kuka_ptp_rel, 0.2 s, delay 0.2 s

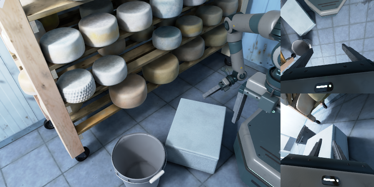R joints -57 56 -39 92 -89 -74 39, 70 -567 229, 84 -33 -44, -53 -31 -79, 46. L joints 109 7 -86 88 109 -96 83, 549 -68 754, 0 0 -100, 0 100 0, 128. Torso joints 310. Camera 1007 44 1271, -42 -60 -68, -78 62 -7

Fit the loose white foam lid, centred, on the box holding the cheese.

R: PTP_REL {A1 0.95, A2 6.45, A3 -7.41, A4 6.22, A5 3.79, A6 -6.39, A7 -1.46}
L: PTP_REL {A1 0.00, A2 0.01, A3 0.00, A4 0.06, A5 -0.01, A6 0.02, A7 0.04}
